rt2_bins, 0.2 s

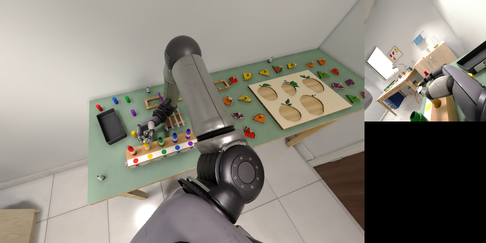R 334 -116 106, -73 68 4, 68 73 -1, 0, tips 13 31 105, 13 49 105, 6 37 59, -8 35 52. Base. Head -48 58. Camera 96 -53 579, 35 -39 -85, -75 -66 0

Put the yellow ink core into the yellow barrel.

0 128 128 128 128 128 128 249 128 125 128 128 130 128 128 128 128 128 128 128 128 128 128 128 128
